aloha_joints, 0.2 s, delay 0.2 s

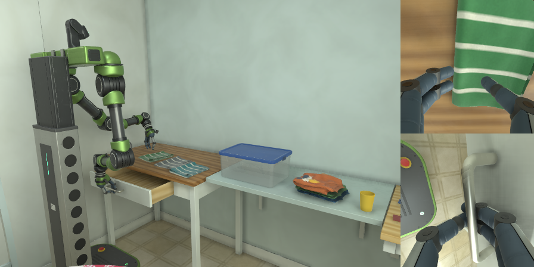R joints -76 -18 100 7 -84 76, 205 26 681, 54 -1 -84, 84 0 54, 0, tips 0 3 140, 12 0 144, -12 1 144. L joints 2 38 57 40 -100 85, 678 171 852, 0 0 -100, -14 -99 0, 39, tips 0 29 146, 12 -27 147, -12 -28 147. Torso joints 617. Base. Camera -814 -1508 1400, 77 61 -20, 62 -79 -2
[0.035, 0.662, 0.990, 0.703, -1.744, 1.485, 0.31, 0.000, 0.029, 0.146, 0.012, -0.027, 0.147, -0.012, -0.028, 0.147, -1.333, -0.312, 1.749, 0.115, -1.468, 1.327, 0.00, 0.000, 0.003, 0.140, 0.012, 0.000, 0.144, -0.012, 0.001, 0.144, 0.617, 0.000, 0.000, 0.000]

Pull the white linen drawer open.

[0.035, 0.659, 0.996, 0.703, -1.745, 1.486, 0.31, 0.000, 0.028, 0.146, 0.012, -0.028, 0.147, -0.012, -0.027, 0.147, -1.374, -0.320, 1.765, 0.135, -1.478, 1.366, 0.00, 0.000, 0.028, 0.120, 0.012, -0.025, 0.128, -0.012, -0.022, 0.128, 0.618, 0.000, 0.000, 0.000]
